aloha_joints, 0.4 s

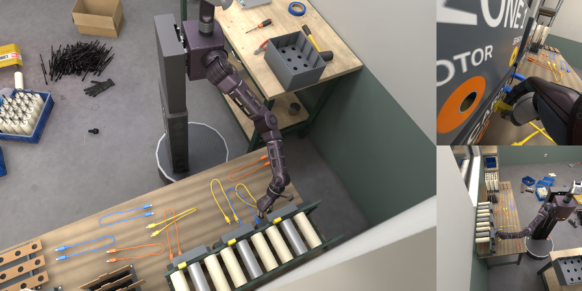R joints 49 31 112 51 -105 -45 108, 184 -693 810, 9 -44 -90, -98 -20 0, 9, tips 11 29 104, 18 51 104, 6 51 105, -8 36 47, -18 35 42. Torso joints 725. Base. Camera -249 -1013 2232, 19 45 -87, 96 -26 8
[0.852, 0.539, 1.949, 0.889, -1.826, -0.784, 1.892, 0.11, 0.011, 0.029, 0.104, 0.018, 0.051, 0.104, 0.006, 0.051, 0.105, -0.008, 0.036, 0.047, -0.018, 0.035, 0.042, 0.725, 0.000, 0.000, 0.000]

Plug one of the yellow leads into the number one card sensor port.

[0.835, 0.554, 1.941, 0.847, -1.823, -0.773, 1.922, 0.00, 0.016, 0.056, 0.091, 0.017, 0.039, 0.099, 0.005, 0.039, 0.099, -0.009, 0.037, 0.047, -0.018, 0.035, 0.042, 0.724, 0.000, 0.000, 0.000]
